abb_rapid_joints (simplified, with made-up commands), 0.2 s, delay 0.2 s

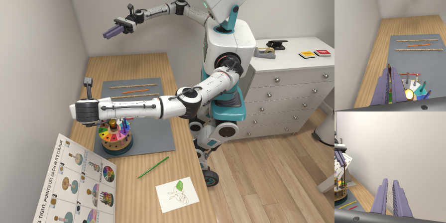R joints 102 38 -102 80 2 20 97, 671 -14 1181, 50 86 -10, 87 -50 1, 13. L joints 103 58 -96 39 142 -92 -80, 583 428 1098, 33 -71 -62, -91 -42 1, 7. Torso joints 348. Base. Camera 248 961 1640, 6 -70 -71, -99 -11 2
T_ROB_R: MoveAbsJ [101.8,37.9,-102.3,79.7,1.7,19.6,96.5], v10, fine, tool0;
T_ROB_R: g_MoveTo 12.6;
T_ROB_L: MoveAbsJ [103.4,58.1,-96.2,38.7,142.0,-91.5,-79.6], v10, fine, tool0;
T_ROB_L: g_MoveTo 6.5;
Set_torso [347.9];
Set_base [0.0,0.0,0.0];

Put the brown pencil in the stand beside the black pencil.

T_ROB_L: MoveAbsJ [101.0,59.1,-95.6,40.4,142.1,-89.7,-80.6], v100, fine, tool0;
T_ROB_L: g_MoveTo 0.0;
